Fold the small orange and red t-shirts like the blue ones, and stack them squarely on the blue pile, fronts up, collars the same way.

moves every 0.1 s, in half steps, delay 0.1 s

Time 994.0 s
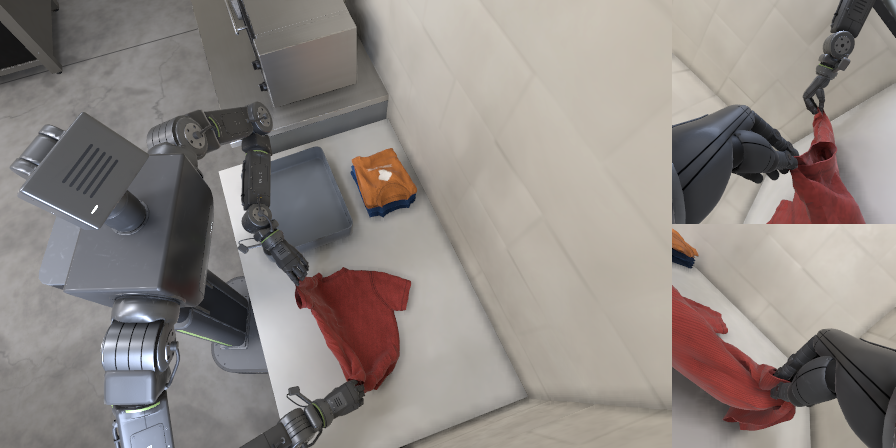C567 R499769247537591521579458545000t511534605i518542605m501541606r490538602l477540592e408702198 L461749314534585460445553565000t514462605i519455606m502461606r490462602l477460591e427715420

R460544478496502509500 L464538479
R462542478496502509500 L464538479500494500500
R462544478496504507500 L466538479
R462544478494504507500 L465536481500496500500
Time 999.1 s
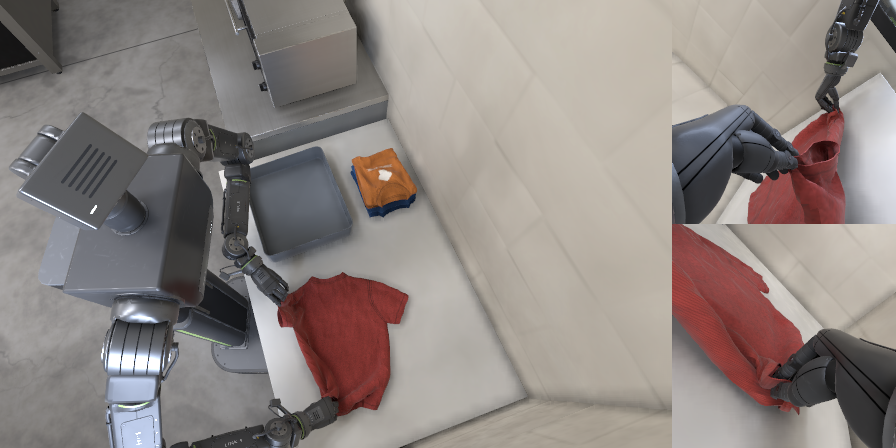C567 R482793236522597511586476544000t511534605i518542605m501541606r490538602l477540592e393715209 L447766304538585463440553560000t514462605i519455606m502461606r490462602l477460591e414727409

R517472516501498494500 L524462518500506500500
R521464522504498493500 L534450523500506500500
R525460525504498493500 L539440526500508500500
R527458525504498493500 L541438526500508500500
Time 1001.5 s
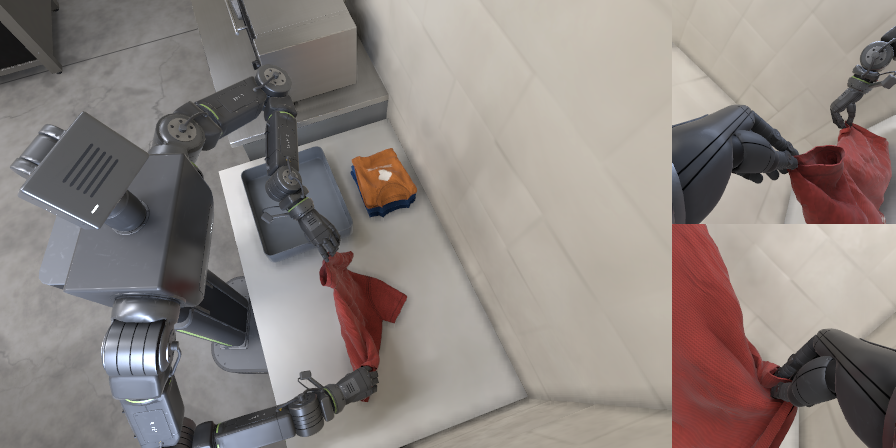C567 R512754257543587523577451541000t511534605i518542605m501541606r490538602l477540592e404725219 L487712322532586460446551567000t514462605i519455606m502461606r490462602l477460591e448685429

R543452519504500491500 L550438514
R543452519504500493500 L552438515500496500500e518446500
R543450519504500493500 L551440512500494500500e518448500
R543450519504500493500e544516529 L551440512
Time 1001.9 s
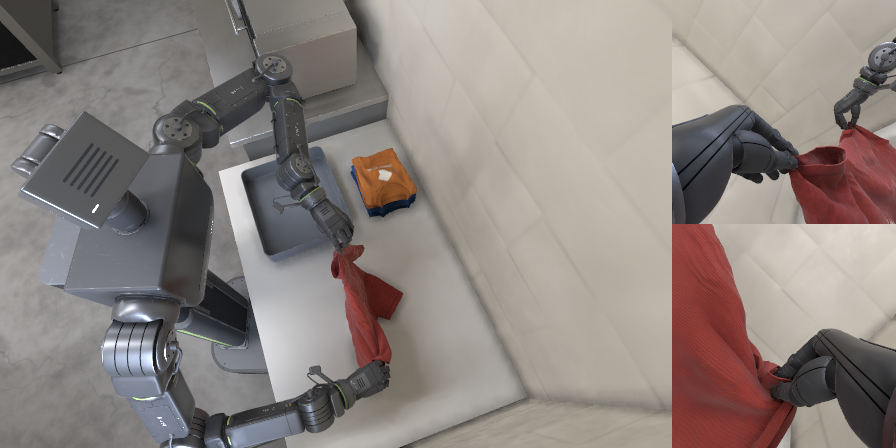C567 R518748259546585525575448540000t511534605i518542605m501541606r490538602l477540592e409727222 L494704323532587461445550567000t514462605i519455606m502461606r490462602l477460591e451678429

R545450517504502493500e546520538 L549442512500494500500
R546448515504502493500e550518539 L551440512500494498500
R548448516504502493500 L552440513500492498500
R550446514 L553438511500492498500
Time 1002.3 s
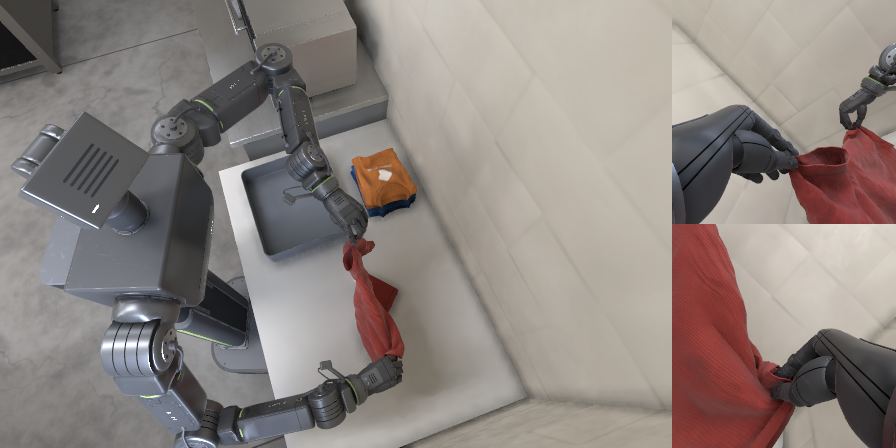C567 R526740262550583526573444539000t511534605i518542605m501541606r490538602l477540592e418730228 L504694326533587463443550565000t514462605i519455606m502461606r490462602l477460591e454669429

R552446513503500495500 L553440511500492500500
R552446513504500493500 L553442509500492500500
R554450513 L555444511
R554450513504502493500 L557444512498494500500
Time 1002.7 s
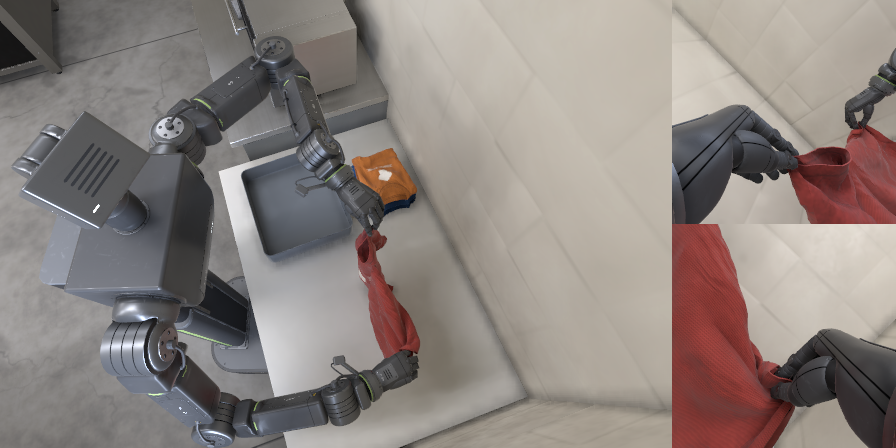C567 R534732264552581528572441538000t511534605i518542605m501541606r490538602l477540592e425730230 L512686327534587464441550563000t514462605i519455606m502461606r490462602l477460591e456665428

R556452514504502493500 L559446512499494498500
R558454514504502493500 L559450512500492498500
R562458515504500493500e566480516 L563454513500492498500
R564462518502500492500e566478516 L565458514500492500500
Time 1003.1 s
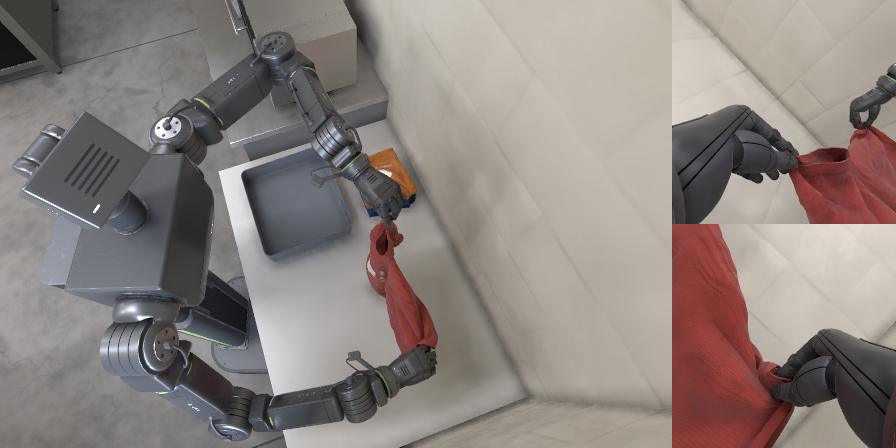C567 R543725266555579529570438536000t511534605i518542605m501541606r490538602l477540592e434728233 L521678329536587465439550561000t514462605i519455606m502461606r490462602l477460591e458661426

R564466518502500492500e566476518 L566460516498492500500
R564468518502502492500e562476523 L566466516
R566472518503502495500 L568468519499494498500
R568472519503502495500 L569470519
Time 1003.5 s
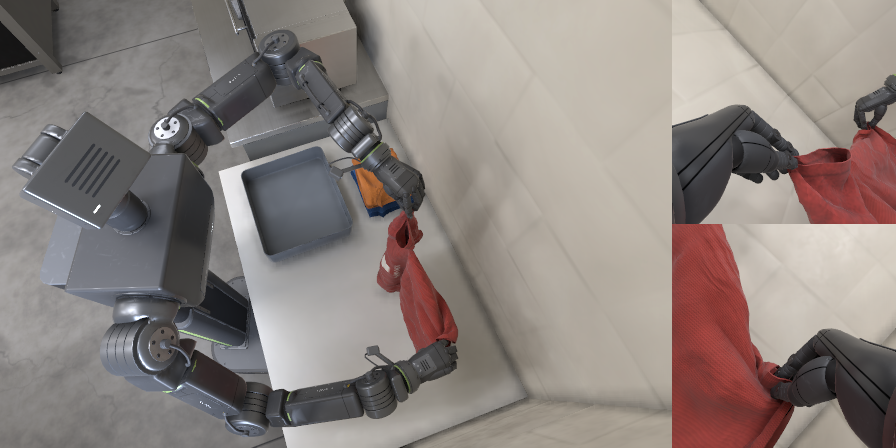C567 R555720269558576530567435535000t511534605i518542605m501541606r490538602l477540592e446724237 L533671332537586466436550558000t514462605i519455606m502461606r490462602l477460591e462657422

R567474521503500495500 L569470519499496496500e520484476
R567476521501500494500 L569472519499496498500e521484474
R568478519502500492500 L569474519499494498500
R569478519 L569476519
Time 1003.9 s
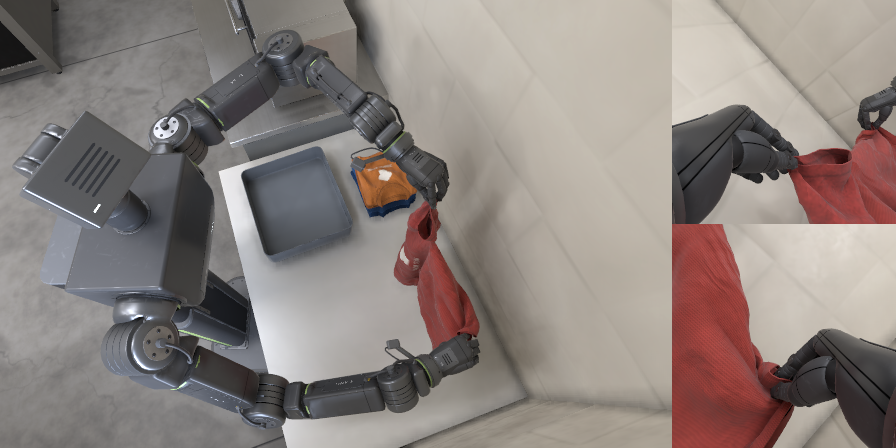C567 R564716272560574531566433534000t511534605i518542605m501541606r490538602l477540592e453721240 L543668334538586466436551557000t514462605i519455606m502461606r490462602l477460591e464655419

R569480519503500495500 L571478520499496496500
R571482521503500495500 L571480520499496496500
R571484521503500495500 L573484522
R571486521501500494500e564432534 L571486521499494498500
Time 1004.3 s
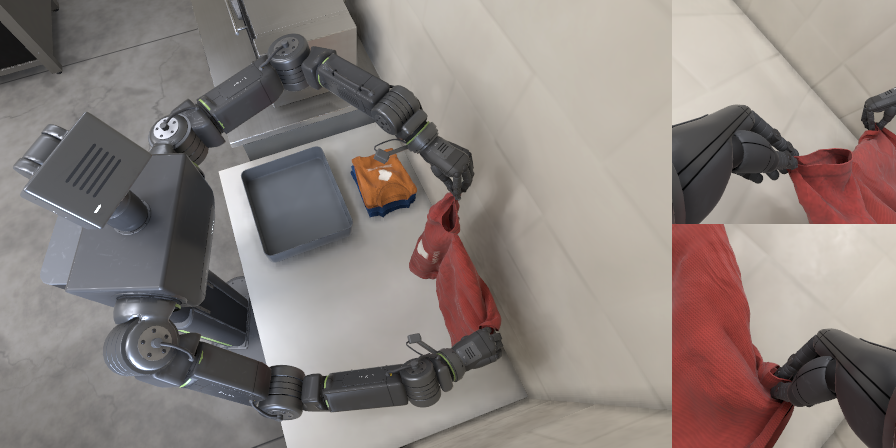C567 R576713275562572532564431533000t511534605i518542605m501541606r490538602l477540592e463714245 L555664337540585466435552555000t514462605i519455606m502461606r490462602l477460591e468654414

R560490517501502494500e556436530 L562490517
R546492513 L546492513
R525496506 L527496509
hold
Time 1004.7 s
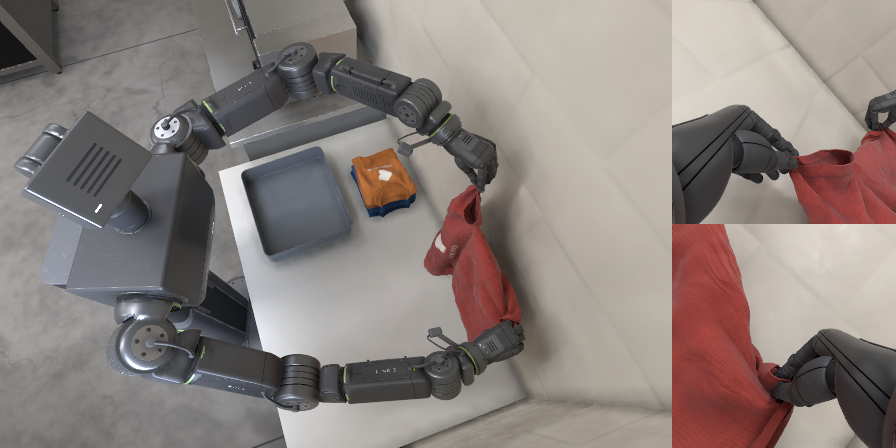C567 R587712278563570533562428532000t511534605i518542605m501541606r490538602l477540592e471705250 L565663340541585467434553554000t514462605i519455606m502461606r490462602l477460591e472655409

R500496502
hold
hold
hold
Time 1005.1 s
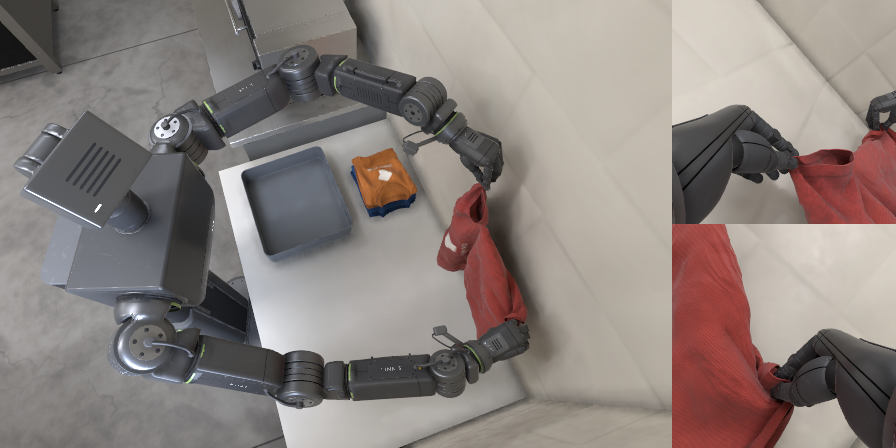C567 R589712279564570533562428532000t511534605i518542605m501541606r490538602l477540592e473703251 L567663341541585467434553553000t514462605i519455606m502461606r490462602l477460591e473655407

hold
hold
R492496498 L495496497
R490496498
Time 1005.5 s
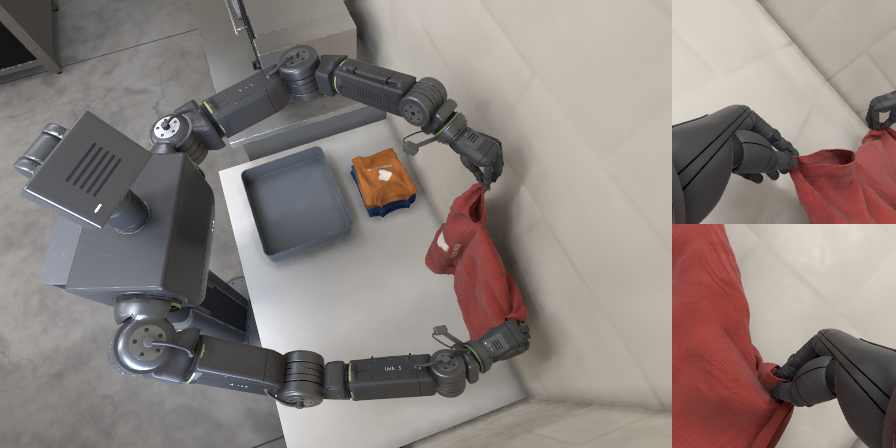C567 R589712279564570533562428532000t511534605i518542605m501541606r490538602l477540592e473703251 L567663341541585467434553553000t514462605i519455606m502461606r490462602l477460591e473655407

hold
hold
hold
hold
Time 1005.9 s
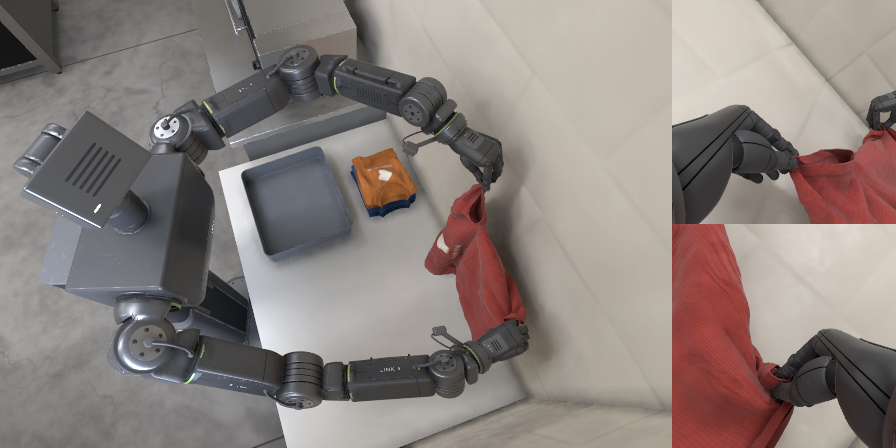C567 R588712278564570533562428532000t511534605i518542605m501541606r490538602l477540592e473703250 L567662341541585467434553553000t514462605i519455606m502461606r490462602l477460591e473655407

hold
L494498499
hold
hold
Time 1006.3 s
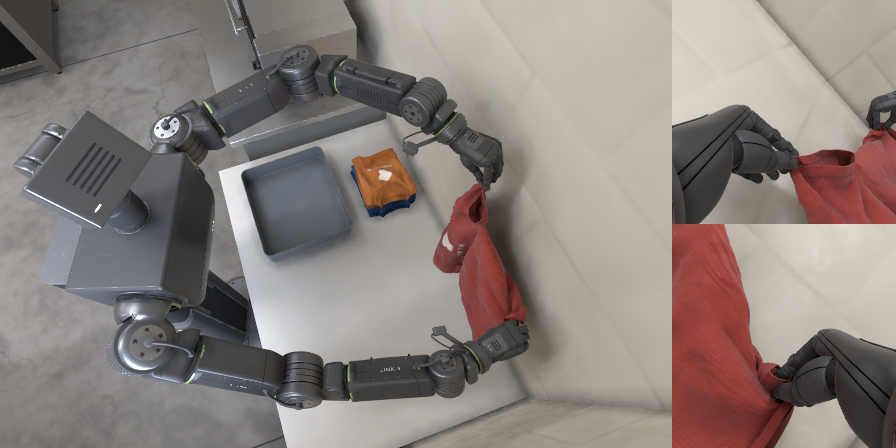C567 R588712278564570533562428532000t511534605i518542605m501541606r490538602l477540592e473703250 L567662341541585467434553553000t514462605i519455606m502461606r490462602l477460591e473655407

hold
hold
hold
hold
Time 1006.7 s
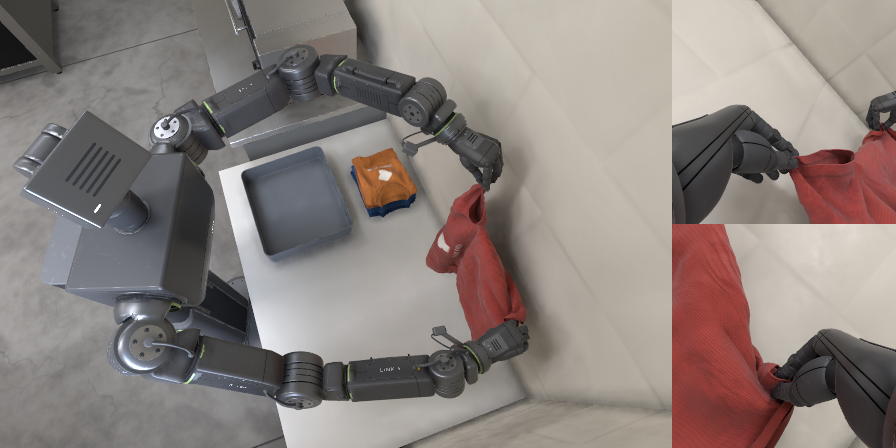C567 R588712278564570533562428532000t511534605i518542605m501541606r490538602l477540592e473703250 L567662341541585467434553553000t514462605i519455606m502461606r490462602l477460591e473655407

hold
hold
hold
hold
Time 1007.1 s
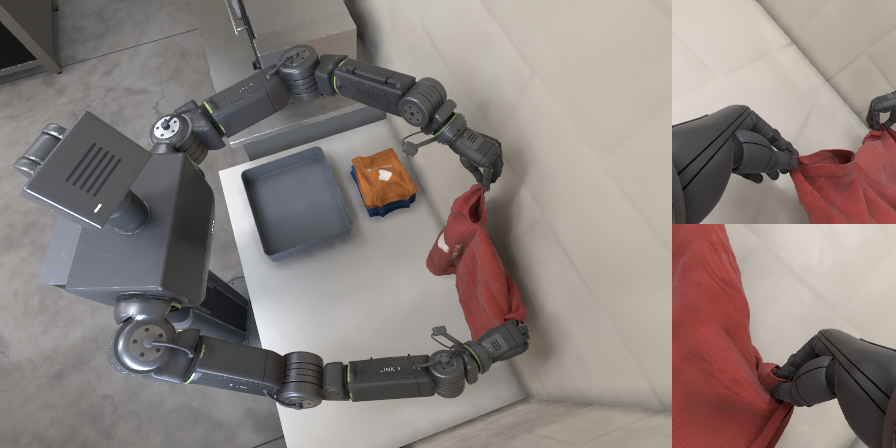C567 R588712278564570533562428532000t511534605i518542605m501541606r490538602l477540592e473703250 L567662341541585467434553553000t514462605i519455606m502461606r490462602l477460591e473655407

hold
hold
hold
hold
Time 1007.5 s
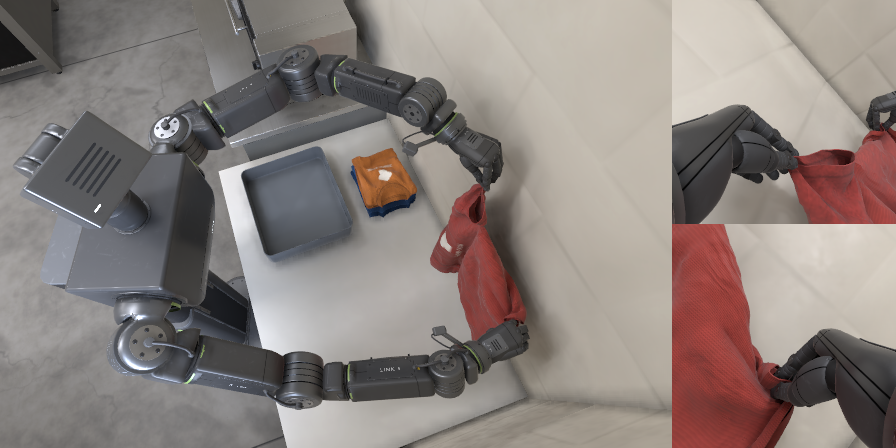C567 R588712278564570533562428532000t511534605i518542605m501541606r490538602l477540592e473703250 L567662341541585467434553553000t514462605i519455606m502461606r490462602l477460591e473655407

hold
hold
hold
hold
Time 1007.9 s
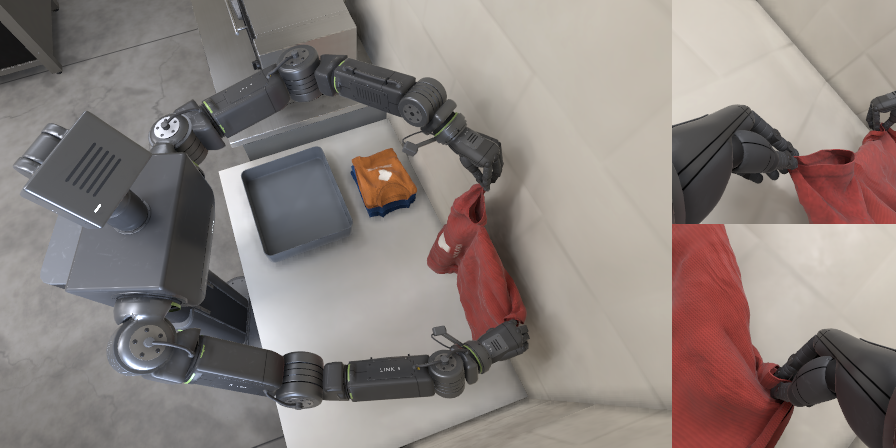C567 R588712278564570533562428532000t511534605i518542605m501541606r490538602l477540592e473703250 L567662341541585467434553553000t514462605i519455606m502461606r490462602l477460591e473655407

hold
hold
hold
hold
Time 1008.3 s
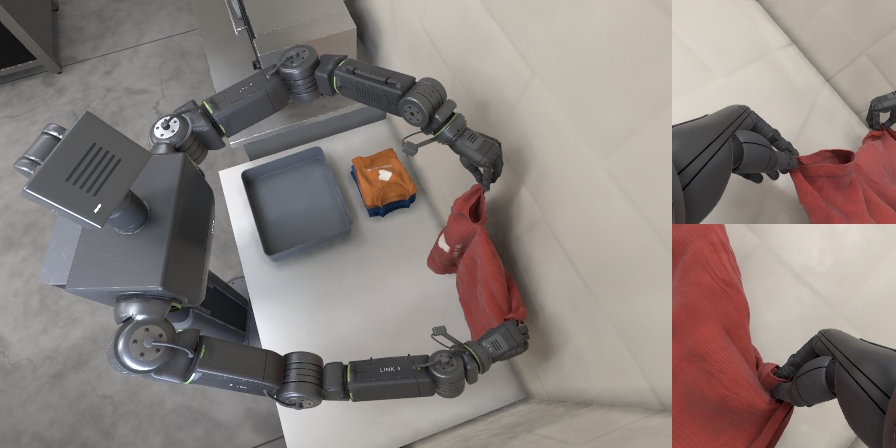C567 R588712278564570533562428532000t511534605i518542605m501541606r490538602l477540592e473703250 L567662341541585467434553553000t514462605i519455606m502461606r490462602l477460591e473655407

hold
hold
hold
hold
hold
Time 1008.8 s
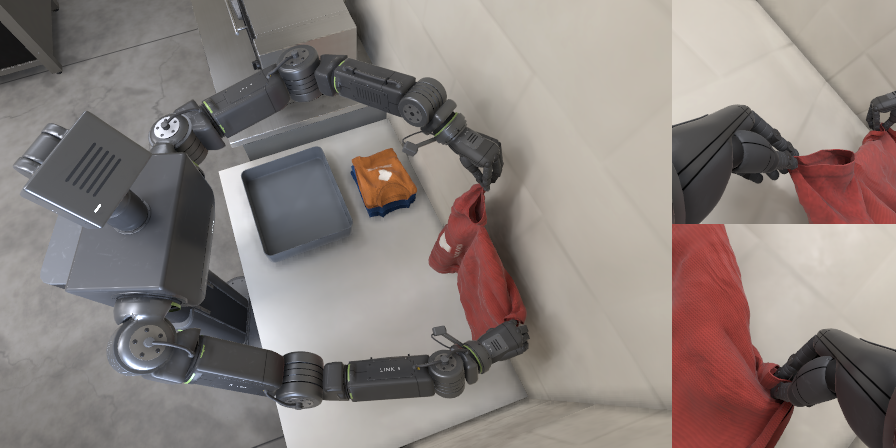C567 R588712278564570533562428532000t511534605i518542605m501541606r490538602l477540592e473703250 L567662341541585467434553553000t514462605i519455606m502461606r490462602l477460591e473655407

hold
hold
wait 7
R492508498 L492508498
R486520497 L488520497
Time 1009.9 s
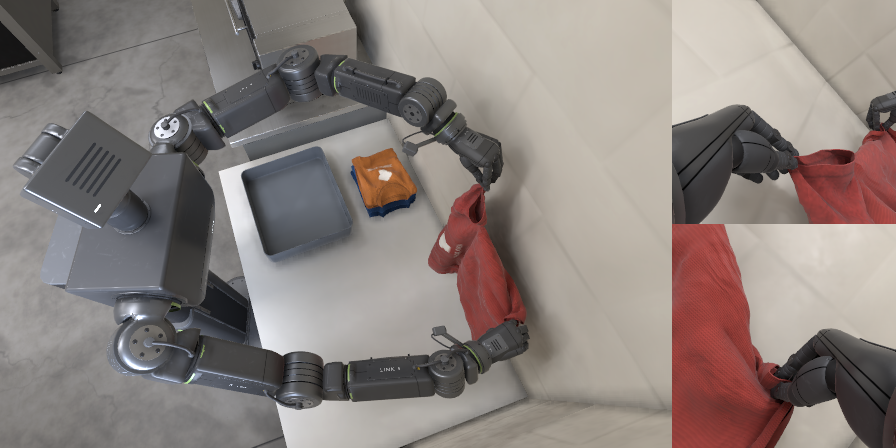C567 R588712278564570533562428532000t511534605i518542605m501541606r490538602l477540592e473703250 L567662341541585467434553553000t514462605i519455606m502461606r490462602l477460591e473655407

R481536495500500502500 L481536495500502500500
R475546494 L475546494
R469552490499500504500 L469554492500504500500
R464556489 L464556489500504500500e487520521
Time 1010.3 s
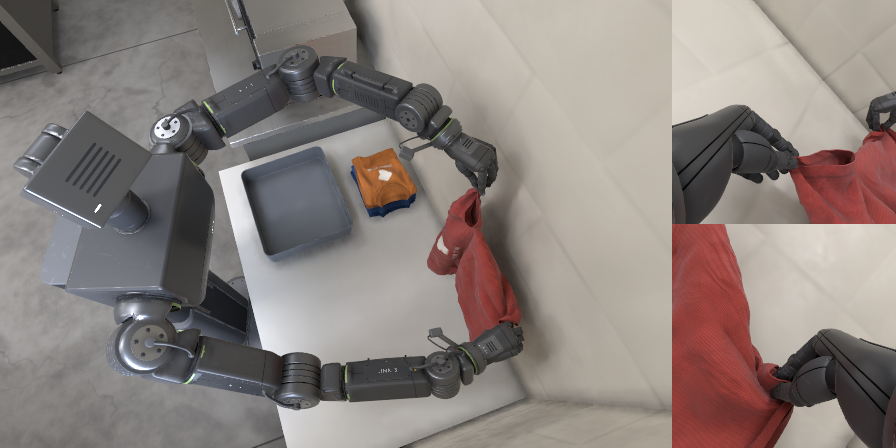C567 R586716278564570532562429532000t511534605i518542605m501541606r490538602l477540592e471706250 L565667340541585467434553554000t514462605i519455606m502461606r490462602l477460591e472657409

R458554488 L458556488500504500500
R454552485499500504500 L454554485500504500500
R450546484 L450550484500506502500
R447540483497500503500 L447544483501506502500
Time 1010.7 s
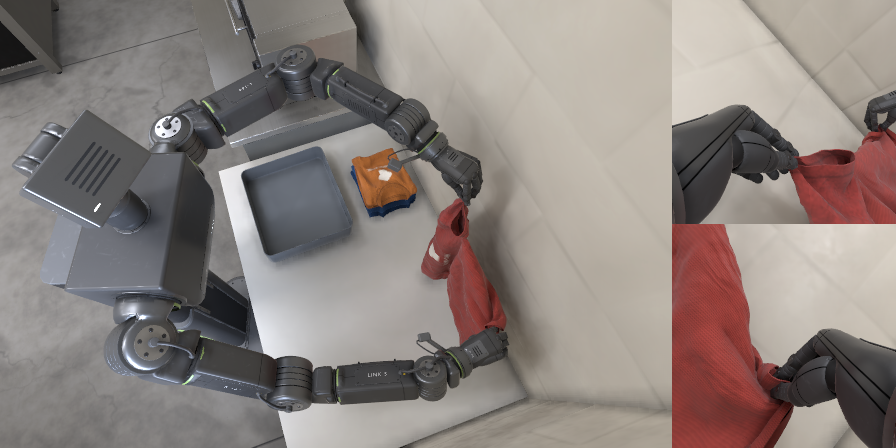C567 R581725276563571532563430532000t511534605i518542605m501541606r490538602l477540592e465712248 L560676338541585466435553555000t514462605i519455606m502461606r490462602l477460591e469660413

R445536482 L445540482501506502500
R441532481497498503500 L441534481501506502500
R439528479 L439532481501506502500
R437526478499498504500 L437530478503508503500
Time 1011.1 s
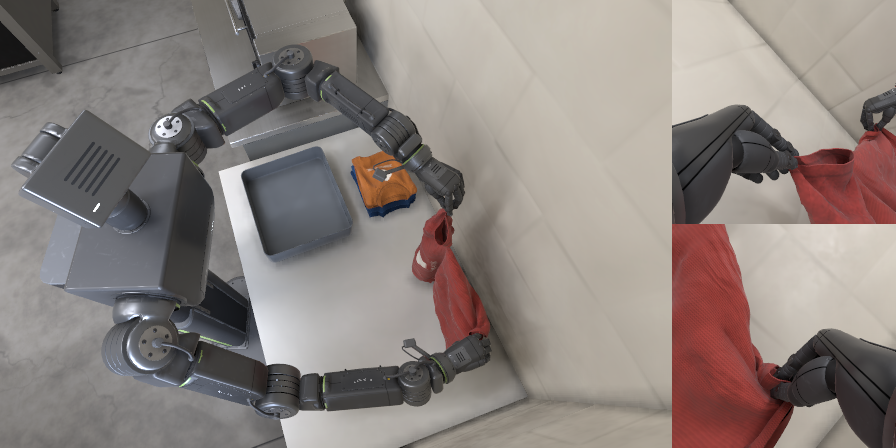C567 R573731273561573531565431533000t511534605i518542605m501541606r490538602l477540592e458718244 L552682336539585465437552557000t514462605i519455606m502461606r490462602l477460591e467662417

R439526479 L437530478503508503500
R439526479499500504500 L439530479e488508514
R441528479 L439532481501506502500e489512512
R443530480499500506500 L441534481500506502500
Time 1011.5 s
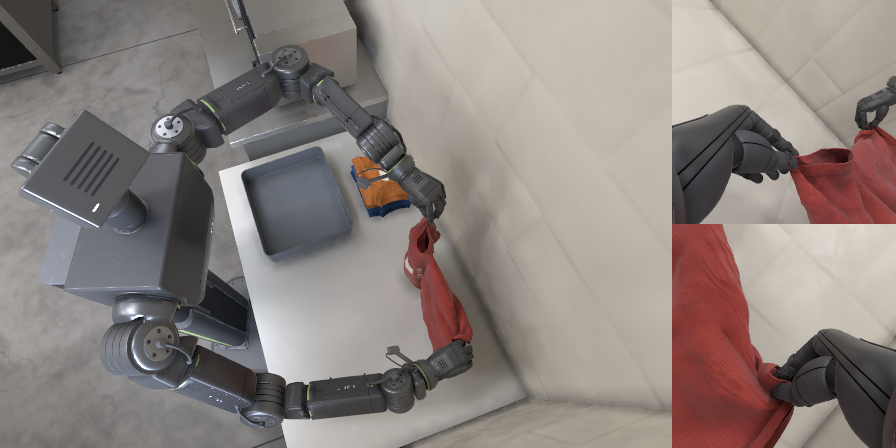C567 R564736270560574531566433534000t511534605i518542605m501541606r490538602l477540592e450723240 L543687333537586465438551560000t514462605i519455606m502461606r490462602l477460591e464665419

R443532480497500505500 L441536481500508500500
R445534480497500505500 L443538482500508500500
R445536480497500505500 L443538482
R445536480497500505500 L443540482500506500500
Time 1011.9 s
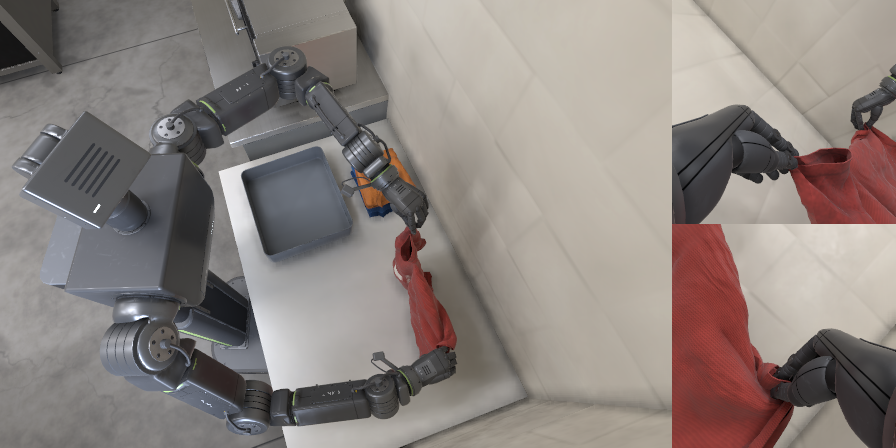C567 R555741267558576530568435535000t511534605i518542605m501541606r490538602l477540592e441726236 L534693330535586464440550562000t514462605i519455606m502461606r490462602l477460591e462668422

R447536481496500507500 L443540482500506500500
R447536481496500507500 L445540482500508500500
R447538481496500507500 L445540482
R449538481 L448540485500506502500
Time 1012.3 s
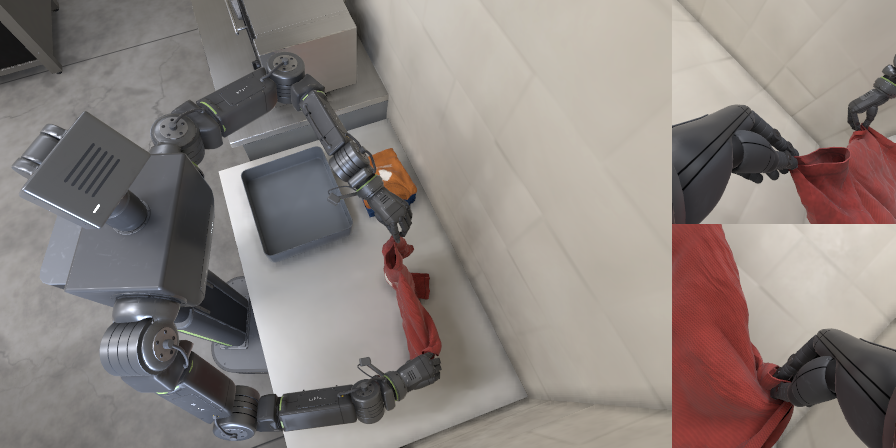C567 R547747264555578528570438536000t511534605i518542605m501541606r490538602l477540592e434728233 L526699327534586463442550564000t514462605i519455606m502461606r490462602l477460591e460674423

R456534485499500506500 L454536487500506502500
R464526487 L464528489
R477516492 L475518494
R487508495
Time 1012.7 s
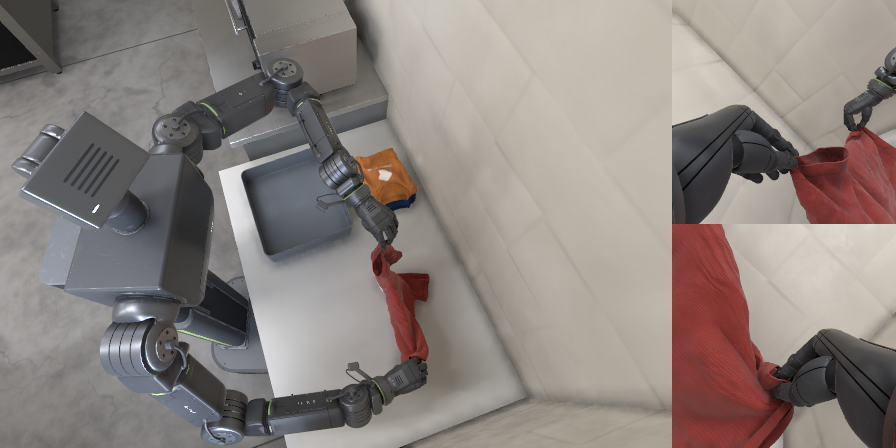C567 R540753261553580527572440536000t511534605i518542605m501541606r490538602l477540592e428729231 L519705325532587462444550566000t514462605i519455606m502461606r490462602l477460591e458678424

hold
hold
hold
hold
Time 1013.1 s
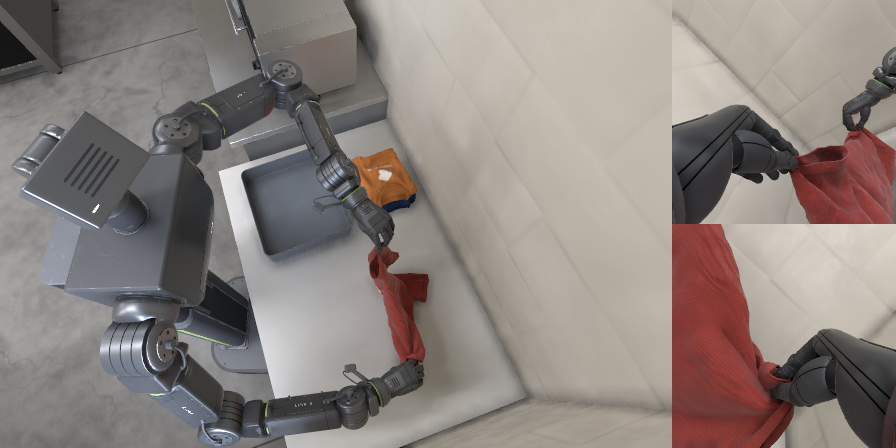C567 R539754260552581527572441536000t511534605i518542605m501541606r490538602l477540592e426729230 L517707324532587462444550566000t514462605i519455606m502461606r490462602l477460591e457679424

hold
R500500502
L498498500500500498500
hold
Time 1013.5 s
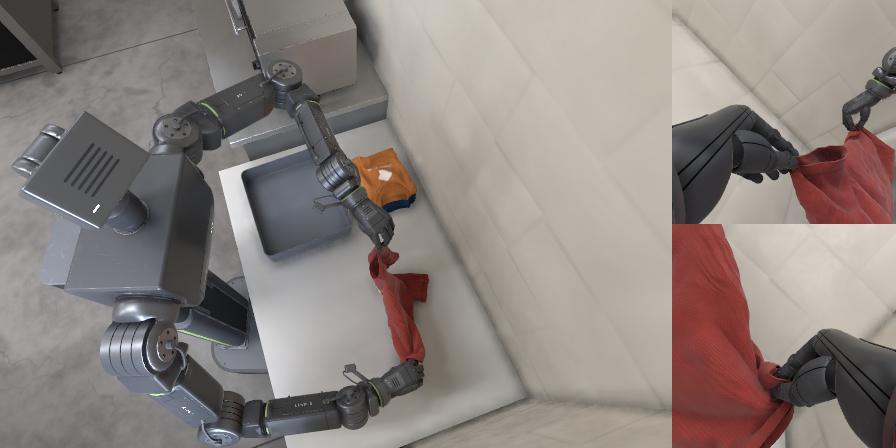C567 R539754260552581527572441536000t511534605i518542605m501541606r490538602l477540592e427729231 L517707324532587462444550566000t514462605i519455606m502461606r490462602l477460591e457679424

hold
hold
R498498500
hold
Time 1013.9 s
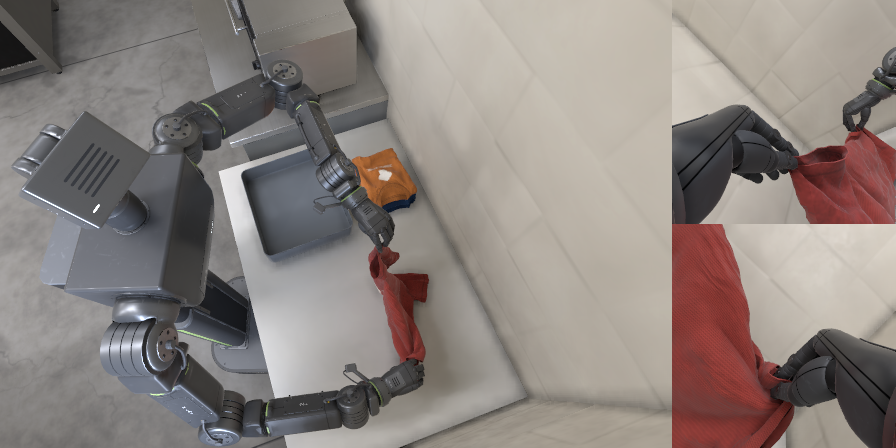C567 R539754260552581527572441536000t511534605i518542605m501541606r490538602l477540592e427729231 L517707324533587462444550566000t514462605i519455606m502461606r490462602l477460591e457680424

hold
hold
hold
hold
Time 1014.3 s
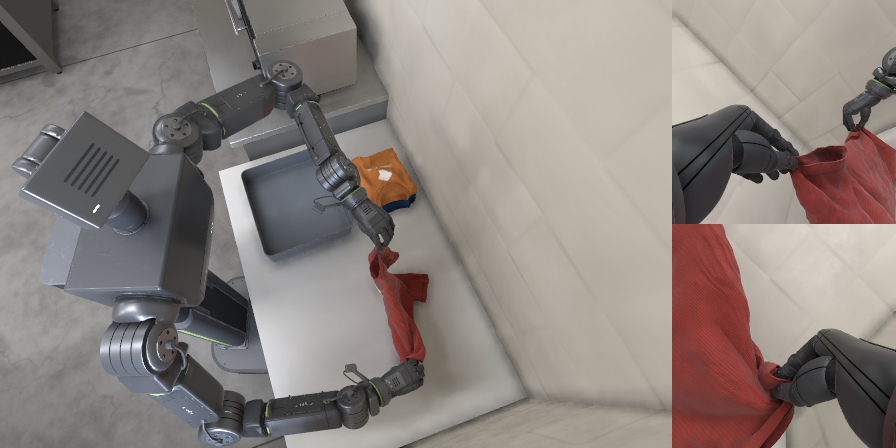C567 R539754260552581527572441536000t511534605i518542605m501541606r490538602l477540592e427729231 L517707324533587462444550566000t514462605i519455606m502461606r490462602l477460591e457680424

hold
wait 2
R488500497498500501500 L488504499
R479500493 L479508495500502500500
R466504488497500503500 L463514491
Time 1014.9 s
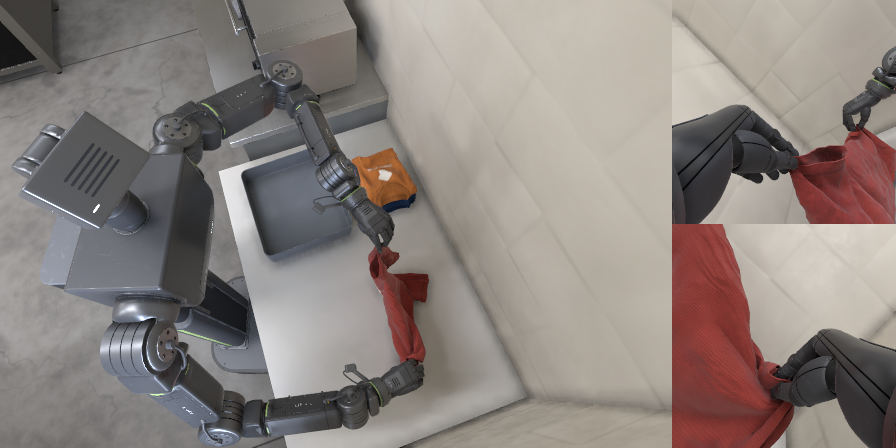C567 R538754260552581527572441537000t511534605i518542605m501541606r490538602l477540592e427729231 L517707324533587462444550566000t514462605i519455606m502461606r490462602l477460591e457680424

R455506483499500504500 L453518489500504500500
R449510481499500506500 L446524487498504500500
R445512480497500505500 L444526486498504500500
R445514480497500505500 L444530486498504500500
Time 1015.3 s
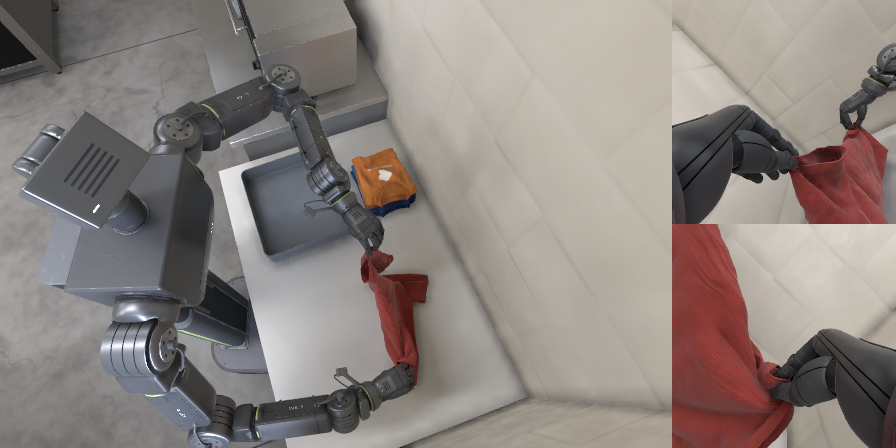C567 R532755258550582526574443537000t511534605i518542605m501541606r490538602l477540592e421729228 L510710322532586461445550567000t514462605i519455606m502461606r490462602l477460591e455683424

R445516480497498505500 L444530486498504500500
R449516479497498505500 L444532486
R451518480497500505500 L446532487498504500500
R453518480496500507500 L446534487500504500500e482530498
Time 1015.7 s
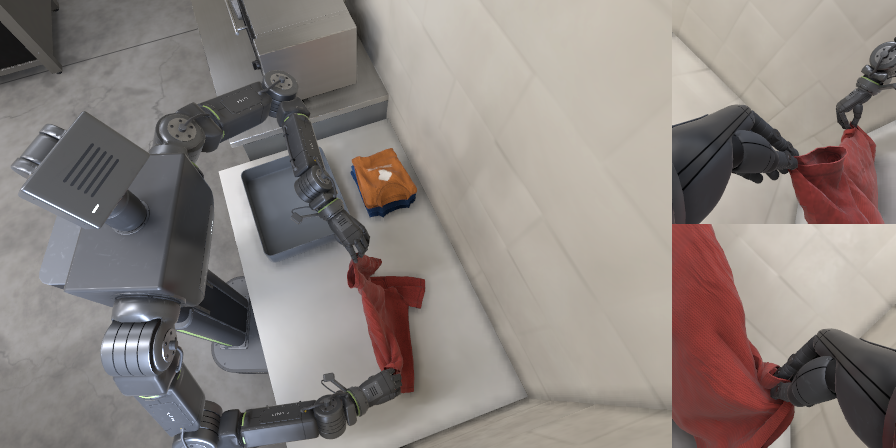C567 R524758254548584525575446539000t511534605i518542605m501541606r490538602l477540592e414729225 L502715320532586460447551567000t514462605i519455606m502461606r490462602l477460591e452689425

R453520482496500507500 L448534487e482530498
R455524483496500507500e468488480 L448536487e480532497
R457526483496500507500 L449538488499502498500e477538494
R459528484496500507500 L451540488
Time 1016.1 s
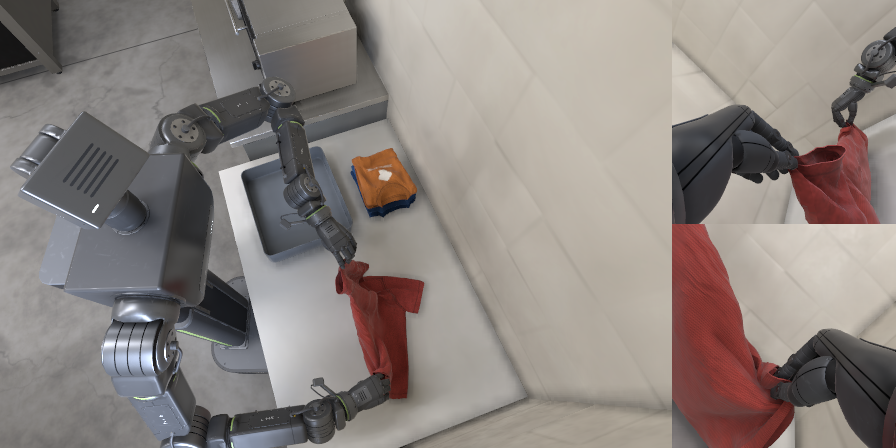C567 R517761251545586523577450540000t511534605i518542605m501541606r490538602l477540592e408727223 L494721318531586459448551568000t514462605i519455606m502461606r490462602l477460591e449694424

R459532484496500507500 L451540488
R461532484496500507500 L453542489
R463534485496500507500 L453542489
R465534485496500507500 L453544489
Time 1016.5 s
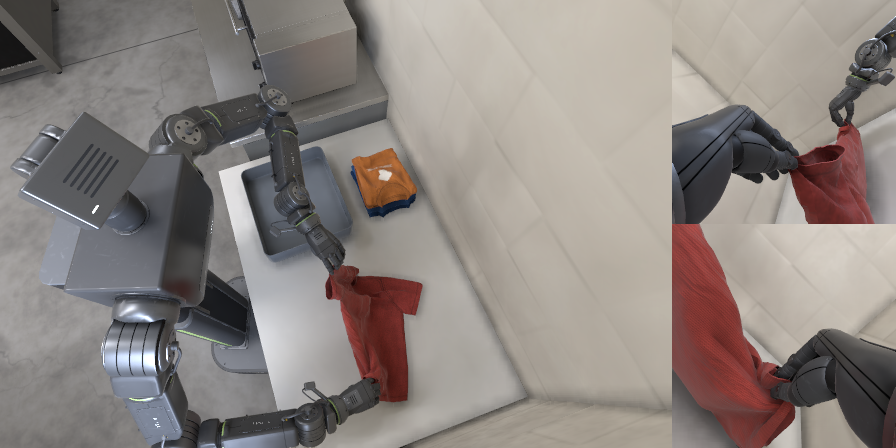C567 R510767249541589521579454541000t511534605i518542605m501541606r490538602l477540592e403726220 L486728316532585459449552568000t514462605i519455606m502461606r490462602l477460591e443702423

R466536486496500507500 L453542489498500500500
R466534486496500507500 L453544489
R468534486496500507500 L453542489
R470530487496500507500 L453542489500498500500
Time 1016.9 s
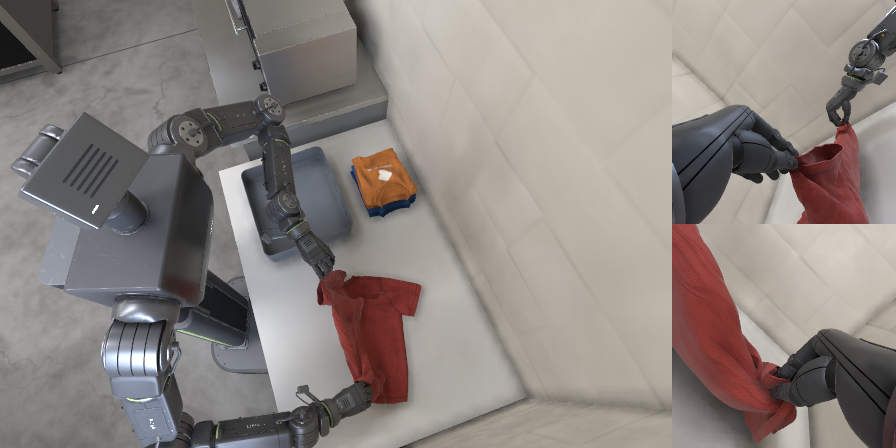C567 R506772246538591519581457541000t511534605i518542605m501541606r490538602l477540592e400725220 L480734314532585458449553568000t514462605i519455606m502461606r490462602l477460591e439707422

R472530487496500507500 L453542489
R474530488496500507500 L453542489500496500500
R476528490496500507500 L453544489500494500500
R478528490496500509500 L454544487
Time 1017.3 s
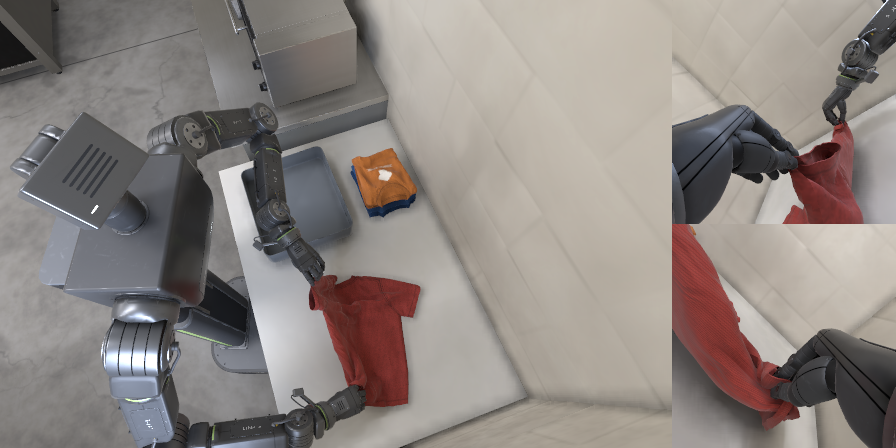C567 R501777244534592518582461542000t511534605i518542605m501541606r490538602l477540592e398724219 L473741312532585459448553567000t514462605i519455606m502461606r490462602l477460591e433713420

R478528490496500509500 L454544487500494500500e453534480
R478528490496500509500 L454544487500494500500e453532480
R480530491496500507500 L454544487500494500500e451530480
R479528493496500507500 L454544487500494500500e449530479
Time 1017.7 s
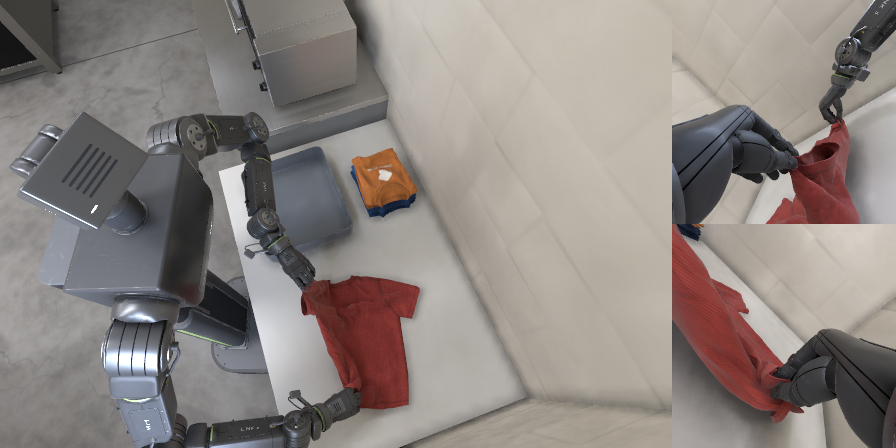C567 R498782243530594516584466543000t511534605i518542605m501541606r490538602l477540592e397724219 L467748310534585460445553565000t514462605i519455606m502461606r490462602l477460591e425719417

R481528493496500507500 L454542487500494500500e449528479
R481528493494500507500 L454542487500494500500e448526479
R483528494494500507500 L456544487500494498500e448524477
R485528494496500507500 L456544487500494500500
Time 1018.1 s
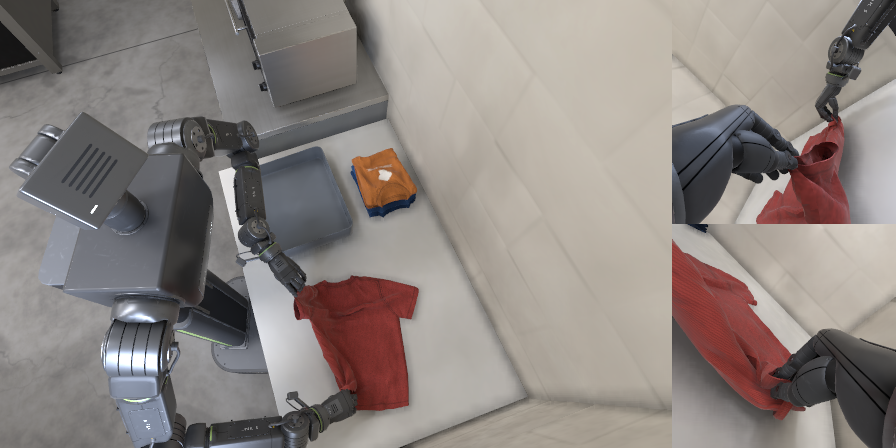C567 R495786241526596514585470543000t511534605i518542605m501541606r490538602l477540592e397724219 L460755308535585461443553563000t514462605i519455606m502461606r490462602l477460591e417723414

R487528495496500507500 L458544488500494500500
R489524495496500507500 L462538489500494500500
R491520496 L469530490
hold
